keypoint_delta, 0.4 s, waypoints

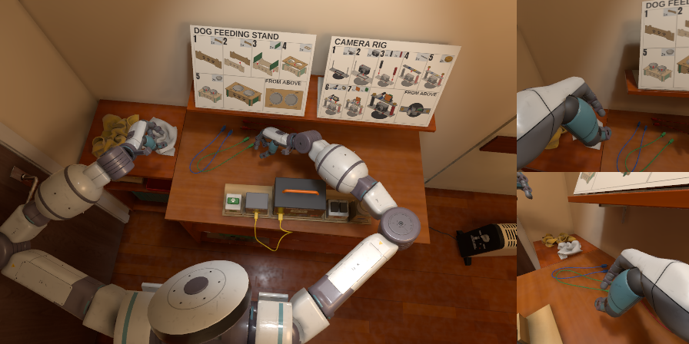R 17 1289 625, -48 86 -20, -51 -8 85, 10, tips 21 36 153, 23 80 155, 9 54 93. L -354 1098 584, 43 86 28, 32 14 -94, 14, tips 21 -34 153, 23 -82 155, 9 -54 93. Base. Camera 2181, 1 93 38, 100 -1 0

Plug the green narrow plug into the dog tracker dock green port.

R508578558507498484502501491t500500500i500500500 L500499501499499504502501495t500500500i500500500m500500499 B500500500
